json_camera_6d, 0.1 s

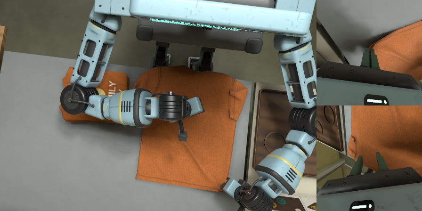R 129 22 1077, 45 8 89, -85 34 40, 39. L 245 301 1139, -26 5 96, -75 -63 -17, 2. Base. Camera 2002, 0 -11 -99
{"right": {"position": [0.129, 0.022, 1.077], "rotation": [0.276, 0.936, -0.220, -0.850, 0.345, 0.399], "gripper": 0.039}, "left": {"position": [0.245, 0.301, 1.139], "rotation": [-0.602, 0.771, -0.208, -0.754, -0.635, -0.169], "gripper": 0.002}, "base": [0.000, 0.000, 0.000]}

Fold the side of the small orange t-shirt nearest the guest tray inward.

{"right": {"position": [0.160, -0.002, 1.089], "rotation": [0.168, 0.972, -0.164, -0.880, 0.223, 0.420], "gripper": 0.039}, "left": {"position": [0.245, 0.301, 1.138], "rotation": [-0.506, 0.843, -0.182, -0.830, -0.533, -0.164], "gripper": 0.000}, "base": [0.000, 0.000, 0.000]}
